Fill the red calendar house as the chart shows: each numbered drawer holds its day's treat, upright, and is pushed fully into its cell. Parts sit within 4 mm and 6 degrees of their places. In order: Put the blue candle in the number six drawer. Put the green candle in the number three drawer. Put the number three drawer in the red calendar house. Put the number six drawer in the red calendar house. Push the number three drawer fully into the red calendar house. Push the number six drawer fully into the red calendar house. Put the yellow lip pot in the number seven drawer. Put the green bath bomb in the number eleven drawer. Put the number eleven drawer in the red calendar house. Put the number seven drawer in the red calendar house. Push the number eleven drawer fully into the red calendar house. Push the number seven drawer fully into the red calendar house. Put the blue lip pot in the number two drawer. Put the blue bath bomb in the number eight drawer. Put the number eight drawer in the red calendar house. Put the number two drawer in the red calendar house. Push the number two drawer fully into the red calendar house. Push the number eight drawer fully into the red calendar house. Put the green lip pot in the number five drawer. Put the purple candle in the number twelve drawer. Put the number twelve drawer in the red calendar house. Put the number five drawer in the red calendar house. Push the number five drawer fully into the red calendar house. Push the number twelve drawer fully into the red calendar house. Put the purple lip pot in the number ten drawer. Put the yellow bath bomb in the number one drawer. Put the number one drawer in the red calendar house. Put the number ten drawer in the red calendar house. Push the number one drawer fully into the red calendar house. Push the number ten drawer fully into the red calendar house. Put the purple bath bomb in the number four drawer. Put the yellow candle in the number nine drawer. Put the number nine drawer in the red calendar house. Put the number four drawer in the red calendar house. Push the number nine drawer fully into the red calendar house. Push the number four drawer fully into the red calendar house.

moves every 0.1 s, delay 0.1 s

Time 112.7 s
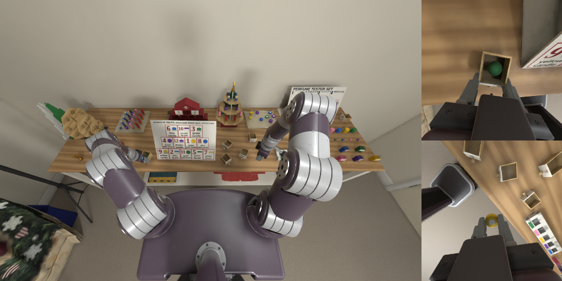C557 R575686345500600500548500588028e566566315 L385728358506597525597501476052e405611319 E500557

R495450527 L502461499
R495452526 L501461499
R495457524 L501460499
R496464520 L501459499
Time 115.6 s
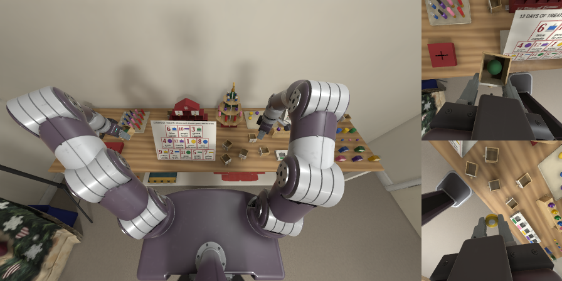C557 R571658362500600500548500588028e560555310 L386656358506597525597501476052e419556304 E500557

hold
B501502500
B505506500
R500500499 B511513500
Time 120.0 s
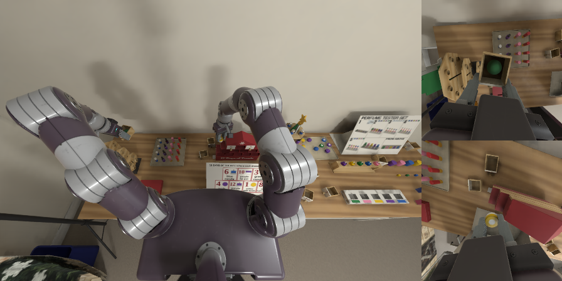C557 R515674366493600496590508543028e533567321 L386655358506597525597501476052e419555304 E500557

R458536506501510502500
R461539505500510502500
R468544504500508502500
R476549504501506502500
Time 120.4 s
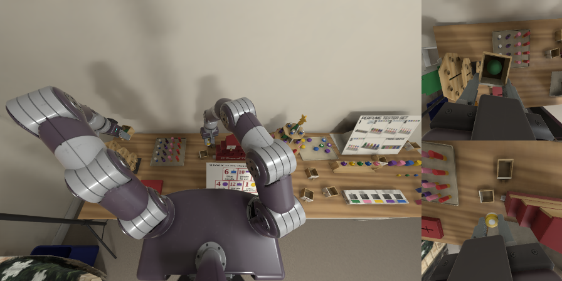C557 R500687369492600497595508531028e522582326 L386655358506597525597501476052e420555304 E500557

R485553502501504502500
R492553501
R497548500501501501500
R500540499
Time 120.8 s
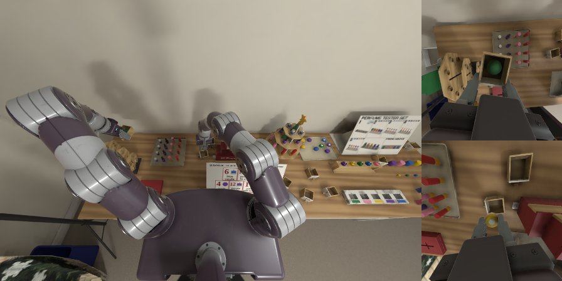C557 R490711370490599496597510523028e517602330 L386655358506597525597501476052e420555304 E500557

R501523499
hold
hold
hold
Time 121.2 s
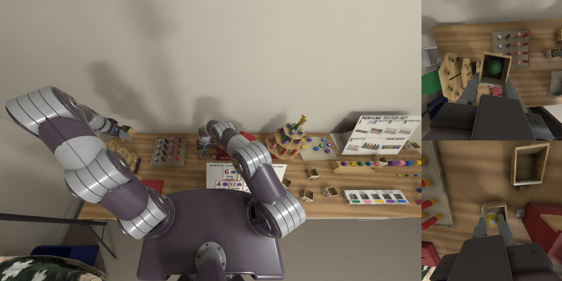C557 R490722370490599497597510523028e516611331 L386655358506597525597501476052e420555303 E500557

hold
R503505500500501500500 Le502505498
R505510500
R505512499
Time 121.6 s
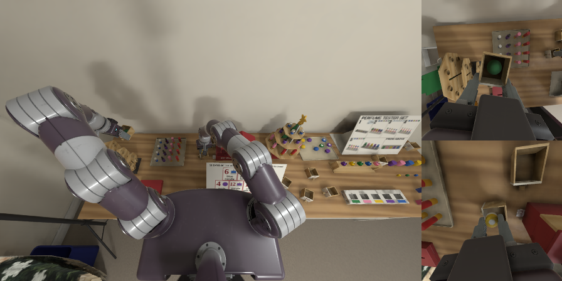C557 R490722371490599498597510522028e516611331 L386655358506597525597501476052e420555303 E500557

R502509500
R501507499
R501502499
R503500499
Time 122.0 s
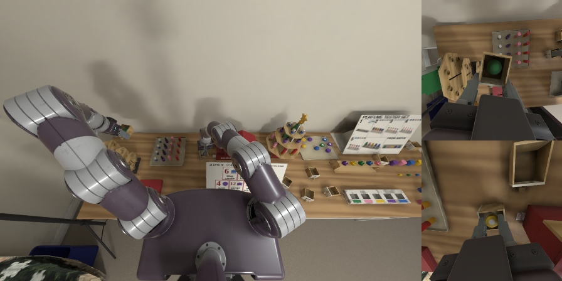C557 R491725371490599497597510522028e517615331 L386653358506597525597501476052e420554303 E500557

R504499500
R504499500
hold
R501501499
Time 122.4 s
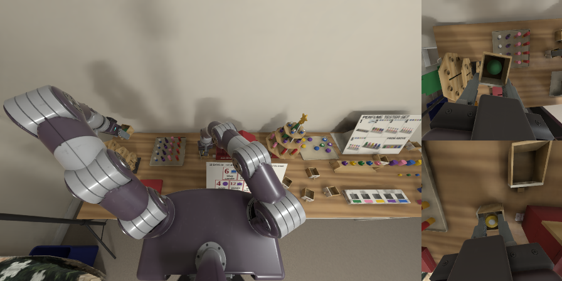C557 R492726371490599498597510522028e517615332 L386653358506597525597501476052e420554303 E500557

R501503499501500499500
R501504499501500498500
R501504499501501498500
hold
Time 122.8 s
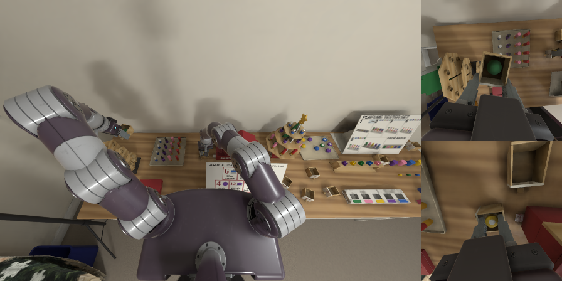C557 R492727371492600498597509522028e517616331 L386653358506597525597501476052e420554303 E500557

R501500499501500499500
hold
hold
R500503498500500496500
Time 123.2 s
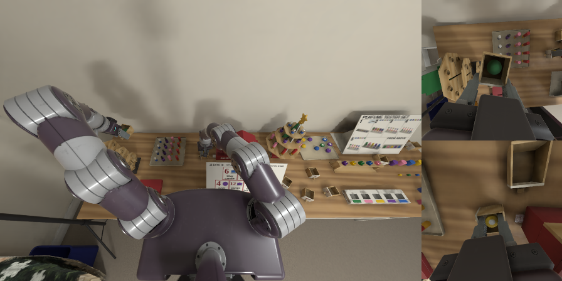C557 R492728371493600499597507522028e516616331 L386653358506597525597501476052e420554303 E500557

R500506497501500493500
R500505498
R500501499501500498515
R501500499500500500512
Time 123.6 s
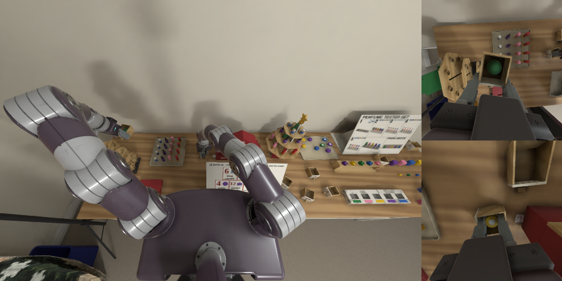C557 R492730371500600500598500522028e514619330 L386653358506597525597501476052e420554303 E500557

hold
hold
R501499498
hold
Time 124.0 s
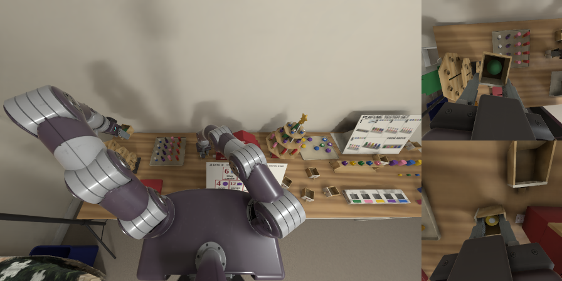C557 R492730371499600500598501522034e514619330 L386653358506597525597501476052e420554303 E500557

R501497499500499499500
R501489499500494500500
R501481499500488500500
R499479498500480500500
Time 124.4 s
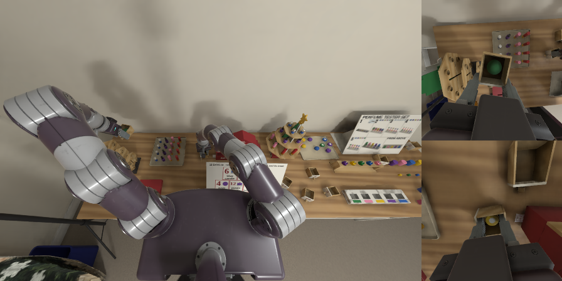C557 R492728370500600500597500525034e514618330 L386654358506597525597500476052e420554303 E500557

R496481496500473500500
R492488493500470500500
R488494490500470500500
R486498489500471500500
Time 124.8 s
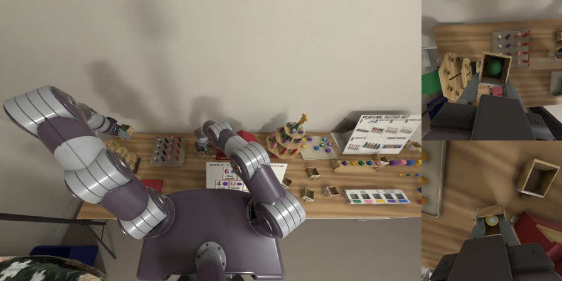C557 R490721369500600500582500557034e512611329 L386653358506597525597501476052e420554303 E500557

R485498488500470500500
R485499488500470500500
R485499488500470500500
R487503489500471500500
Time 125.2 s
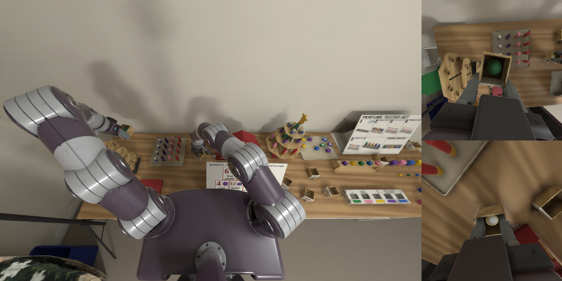C557 R483721365500600500550500586034e508610327 L386654358506597525597501476052e420554303 E500557

R489507491500471500500
R493513494500474501500
R498518497500478501500
R501517499500487500500
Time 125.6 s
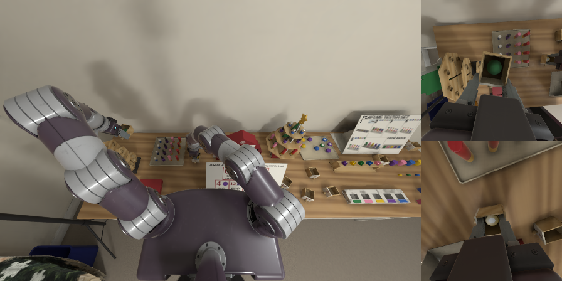C557 R478723362500600500515500599034e505613325 L386653358506597525597501476052e420554303 E500557

R501511499
R501505499
R501501499500500501494
R501498499
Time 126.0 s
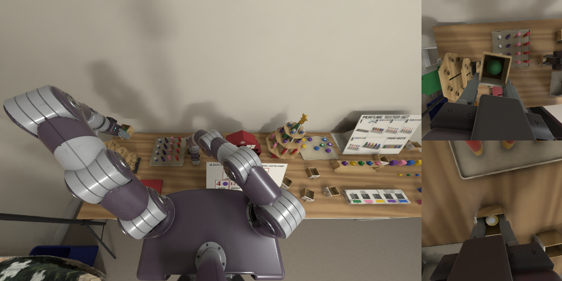C557 R478730361500600499499501600034e505619324 L386653358506597525597501476052e420554303 E500557

R501497500
R501496500
R501495499
R501493499
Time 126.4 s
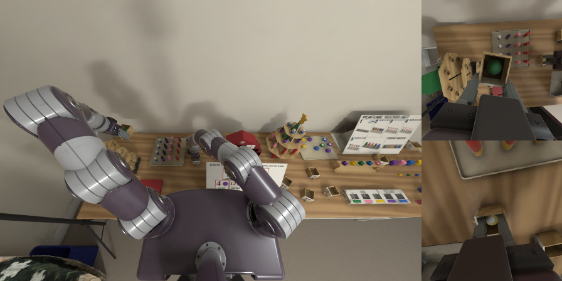C557 R478729361500600499499501600028e505618325 L386654358506597525597500476052e420554303 E500557

R501491498
R501484499
R501478499
R501483499
